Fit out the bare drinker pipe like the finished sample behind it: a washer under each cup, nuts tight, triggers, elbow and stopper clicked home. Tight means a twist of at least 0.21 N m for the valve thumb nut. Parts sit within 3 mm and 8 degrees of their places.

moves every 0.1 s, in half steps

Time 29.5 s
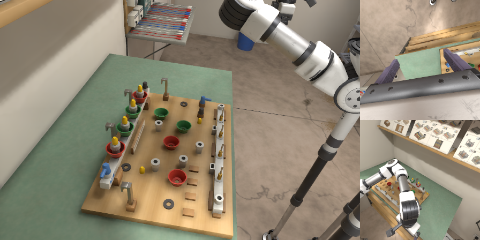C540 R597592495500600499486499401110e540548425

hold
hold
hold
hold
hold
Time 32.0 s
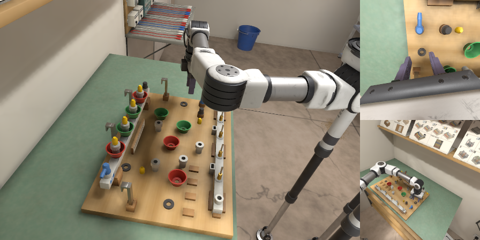C540 R518642466500600500511500401044e529579376

R465550488
R485530494
hold
hold
hold
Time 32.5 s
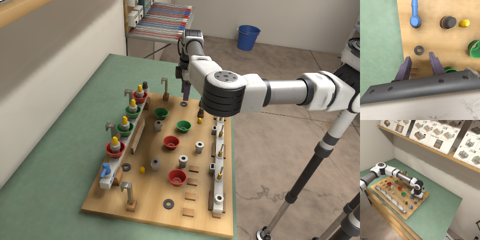C540 R515647465500600500512500401044e529582375

R502518502
R503534504
R501542504
R500538502
R500530500
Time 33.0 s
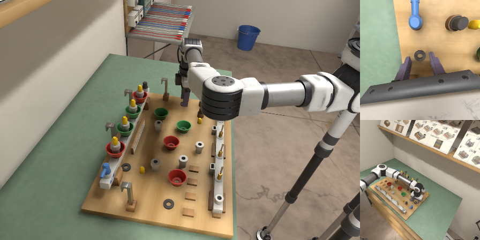C540 R516656465500600500512500401044e529586376

R500518500e502520498
R500508500e500510502
R500504500e500504500
hold
R500498500500500500474
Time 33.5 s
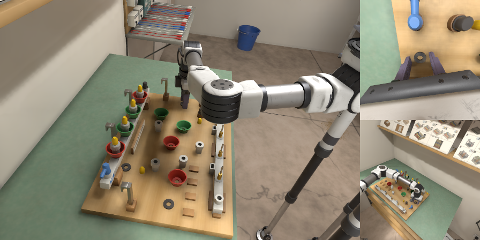C540 R516657465500600500512500401044e529588376

hold
hold
hold
hold
hold
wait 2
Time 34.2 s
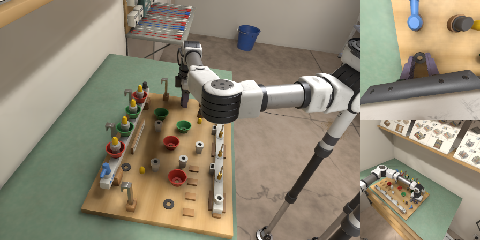C540 R516657465500600500512500401028e529588376

R503472488
R507444473
R513436443
R520448418
R525462400
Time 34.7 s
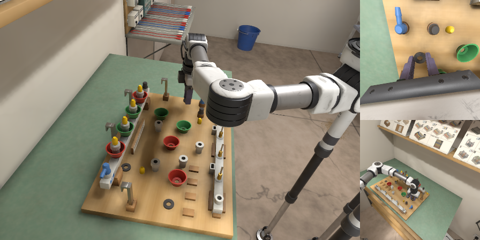C540 R518646454499600500512500401028e532581365

R527472397
R527478395
R525482394
R526484392e564498405
R526484392
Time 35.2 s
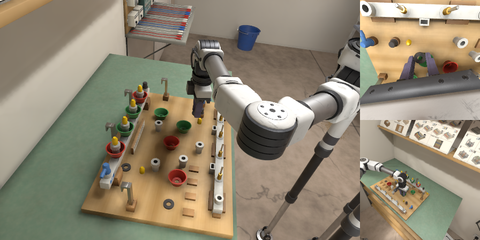C540 R525640427500600500512500401028e546578338

R527484395
R527484395
R527482395
R527482395
R526484392
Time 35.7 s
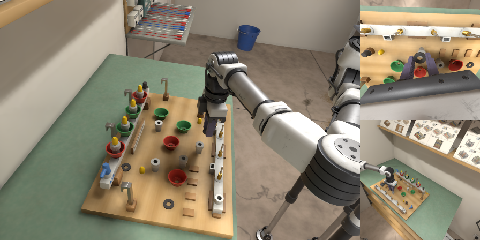C540 R532635399500600500512500401028e571575316

R526484392e612500446
R527486395e612504456
R527492399e609504465
R521504416e590508475
R515516441
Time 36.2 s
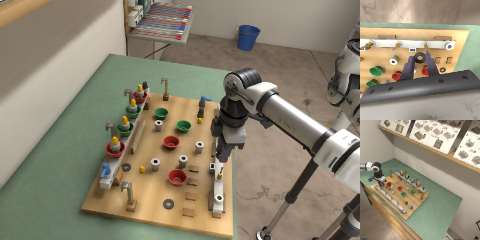C540 R539633372500600501512501401028e600577305

R508514471
hold
R500500500
hold
R500502500
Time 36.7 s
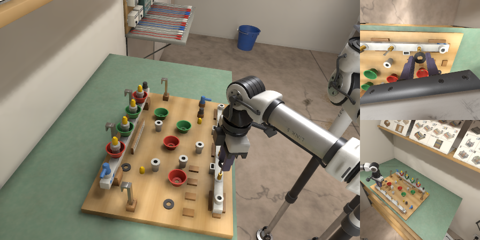C540 R540634368500600500512500401028e604577304

R500518502
R499536504500498500500
R499552504
R500560502
R500556500
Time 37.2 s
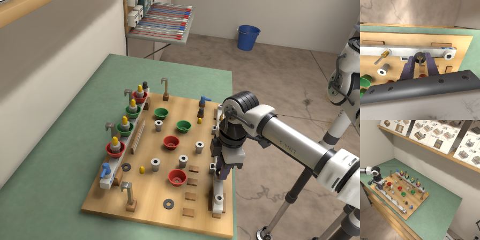C540 R540646369500600500512500401028e603582304

R500544500500500500511
R500524500
hold
hold
hold
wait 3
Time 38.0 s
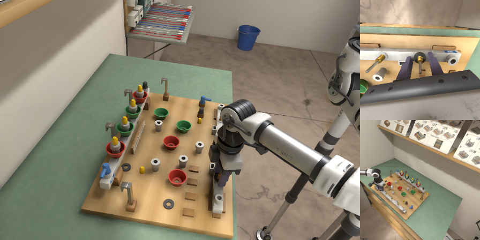C540 R540650369500600500513500401039e603585304

R496470498500500500505
R489442493e496474499
R462440479e484476500
R436460466e471486504
R415482455
